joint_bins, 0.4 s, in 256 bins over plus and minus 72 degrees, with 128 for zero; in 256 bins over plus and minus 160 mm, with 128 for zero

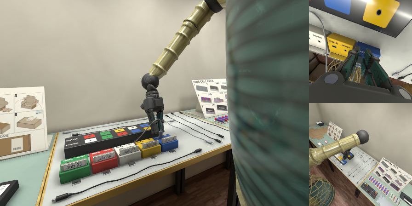R joints 115 44 23 111 -52 -47 -133, 555 -299 850, -37 22 -90, -34 -94 -8, 15. Torso joints 749. Base. Camera 153 178 1096, 65 -74 -20, -75 -66 -2

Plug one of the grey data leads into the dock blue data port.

127 128 128 128 128 129 128 0 128 128 128 128
